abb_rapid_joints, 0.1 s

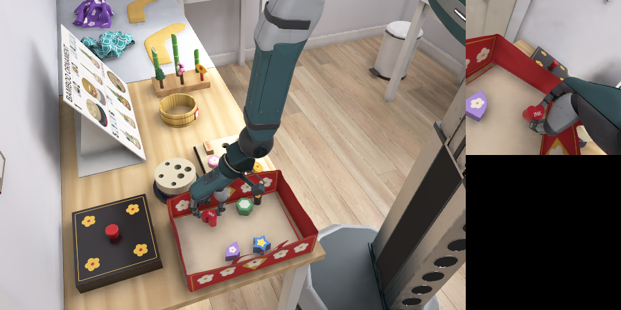R joints -15 98 75 -30 5, 567 152 47, 0 5 -100, 98 19 1, 20, tips 15 22 125, 15 69 126, 7 44 67. Torso joints 979. Base. Camera 479 674 780, 4 -70 -71, -100 -6 0
MoveAbsJ [-14.8,97.6,75.2,-30.3,4.7], vmax, fine, tool0;
g_MoveTo 19.8;
Set_thumb [14.9,21.7,124.7];
Set_index [15.3,69.0,125.9];
Set_middle [6.7,44.1,67.3];
Set_torso [978.7];
Set_base [0.0,0.0,0.0];

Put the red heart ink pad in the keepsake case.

MoveAbsJ [-17.3,92.9,81.2,-32.1,12.2], vmax, fine, tool0;
g_MoveTo 4.5;
Set_thumb [15.5,28.0,124.3];
Set_index [16.0,62.7,124.8];
Set_middle [6.6,44.1,67.2];
Set_base [0.2,0.0,0.0];
